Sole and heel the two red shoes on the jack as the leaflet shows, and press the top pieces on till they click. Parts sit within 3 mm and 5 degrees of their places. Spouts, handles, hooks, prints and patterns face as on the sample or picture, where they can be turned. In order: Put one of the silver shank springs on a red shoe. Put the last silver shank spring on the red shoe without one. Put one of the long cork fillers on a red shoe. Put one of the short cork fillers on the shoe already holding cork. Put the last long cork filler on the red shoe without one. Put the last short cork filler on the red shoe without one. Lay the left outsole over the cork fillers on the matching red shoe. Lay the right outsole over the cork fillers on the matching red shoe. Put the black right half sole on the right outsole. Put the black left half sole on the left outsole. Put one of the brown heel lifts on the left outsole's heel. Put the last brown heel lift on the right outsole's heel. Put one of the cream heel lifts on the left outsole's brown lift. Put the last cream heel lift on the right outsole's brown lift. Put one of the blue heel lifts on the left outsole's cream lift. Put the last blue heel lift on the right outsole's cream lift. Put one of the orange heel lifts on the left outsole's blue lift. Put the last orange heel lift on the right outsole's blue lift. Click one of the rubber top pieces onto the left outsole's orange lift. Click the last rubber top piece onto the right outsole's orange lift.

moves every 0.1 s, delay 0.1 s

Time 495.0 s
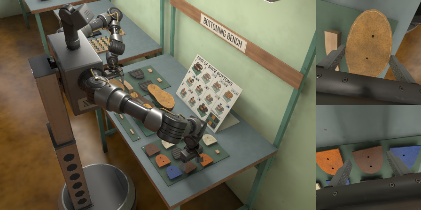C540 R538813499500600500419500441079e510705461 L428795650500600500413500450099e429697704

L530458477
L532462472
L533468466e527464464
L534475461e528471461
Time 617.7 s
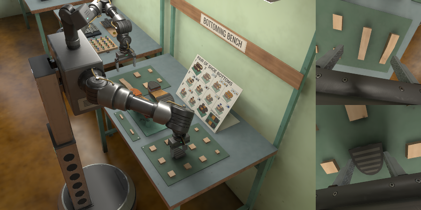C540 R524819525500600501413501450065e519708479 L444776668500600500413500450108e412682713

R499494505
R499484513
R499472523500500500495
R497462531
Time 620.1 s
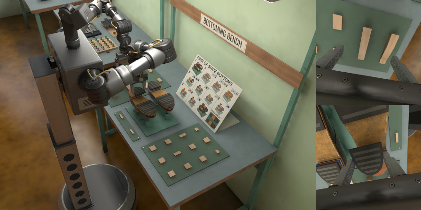C540 R463779615500600500413500450065e502685575 L444776669500600500413500450108e412682713

R487510512
hold
hold
hold
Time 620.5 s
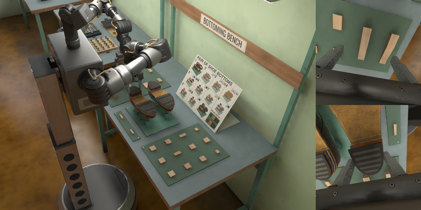C540 R460782618500600501413501450067e499687579 L444776668500600500413500451108e412682713

R500500500
hold
R500501499500501500500
R500502498500501500490
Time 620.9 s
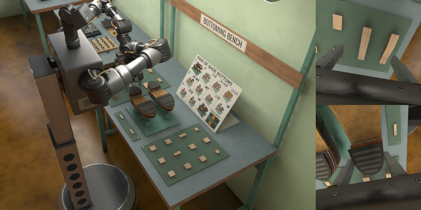C540 R460782618500600501413501451068e499688578 L444776668500600500413500450108e412682713

R500504498
R500505499
R500506500
R500506500
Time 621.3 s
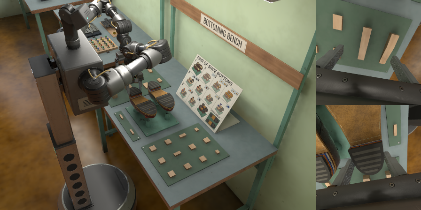C540 R460784618500600501413500451068e499689579 L444776668500600500413500450108e412682713

R501507500
R501509500
R501512500
R501514500
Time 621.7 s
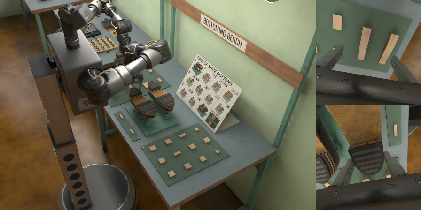C540 R460784618500600501413501451068e499689579 L444775668500600500413500450108e412682713

R501516500
R501518500
R502501501
hold
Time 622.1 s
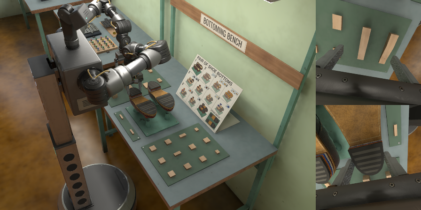C540 R460784618500600500413501451068e499690579 L444776668500600500413500450108e412683713

R501501501
hold
hold
hold
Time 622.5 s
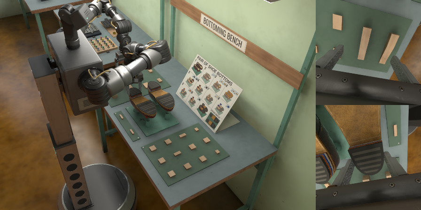C540 R460784618500600500413500451068e499690579 L444775668500600500413500450108e412682713

R501500500
R501499500
hold
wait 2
R501499500500501500513
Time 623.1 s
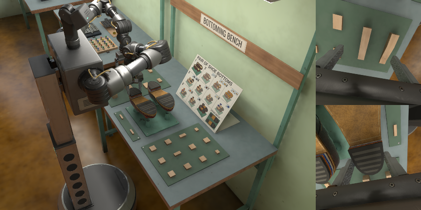C540 R460784618500600500413500451068e499690579 L444776668500600500413500450108e412682713

hold
hold
hold
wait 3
R500500500500500500500
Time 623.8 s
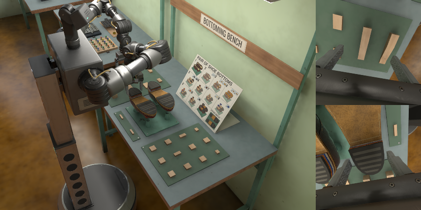C540 R460784618500600500412500452081e499689579 L444776668500600500413500450108e412682713

R502495497
R507486491
R516482480
R526485467
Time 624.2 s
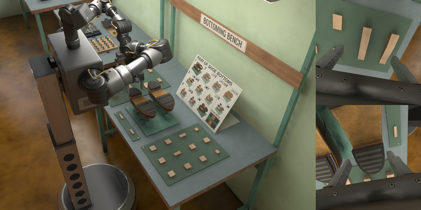C540 R463780614501600500413501451081e502686575 L444776669500600500413500450108e412682713

R534490458
R537495454e531491451
R537497454e528492449
R536495455e525493447
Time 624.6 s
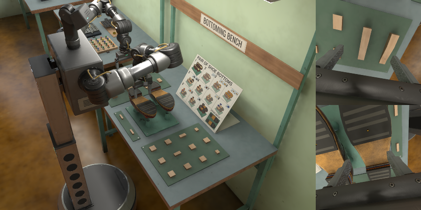C540 R477777597500600501413500451081e514683556 L444776668500600500413500451108e412682713

R536492455500499500500e521492444
R536489454e517489441
R536487455
R536484455
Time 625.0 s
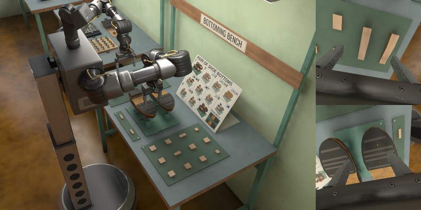C540 R492773579500600501413501451081e522679532 L444776668500600500413500450108e412682713

R534485457
R532489461
R526497468
R519505477
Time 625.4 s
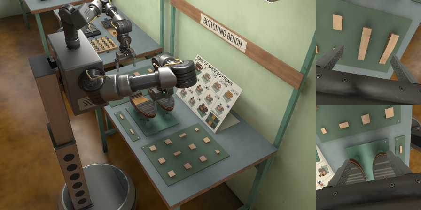C540 R505769563500600501413501451081e523677509 L444776668500600500413500450108e412682713

R510509487
hold
hold
hold
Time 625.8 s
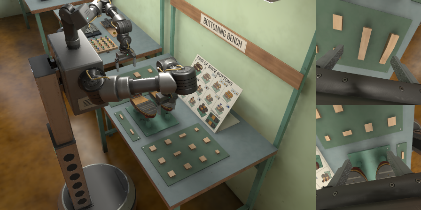C540 R508771560500600501413500451081e523679506 L444776668500600500413500450108e412682713

R500500500
hold
hold
hold
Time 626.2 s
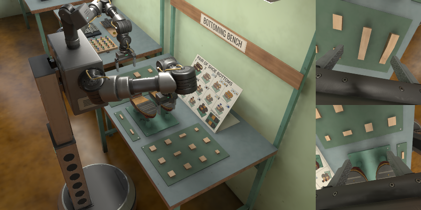C540 R508771560500600501413501451081e523679506 L444776668500600500413500450108e412682713

hold
hold
hold
hold
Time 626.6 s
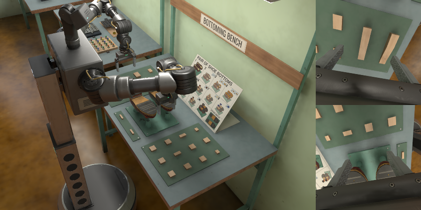C540 R508771560500600501413501451081e523679506 L444776668500600500413500450108e412682713

hold
hold
hold
hold
